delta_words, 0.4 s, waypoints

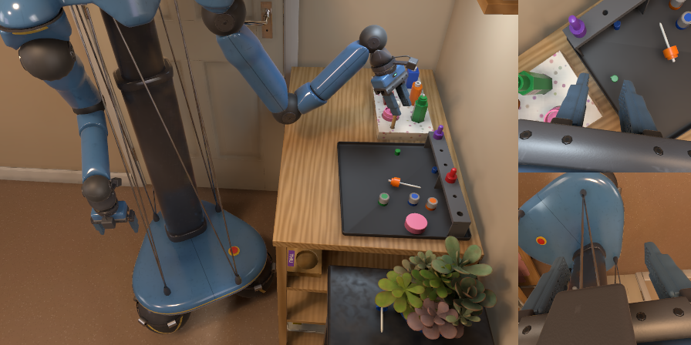R -490 1094 822, -4 99 13, -100 -3 -6, 94. L 383 827 1041, 44 86 -27, -74 17 -66, 39. Base. Camera 1821, -3 72 69, 100 5 0

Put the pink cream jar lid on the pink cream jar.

R right 0 L right 20 down 4 near 123 tipaway 2 cw 27 tipleft 2 open 32 B500500500
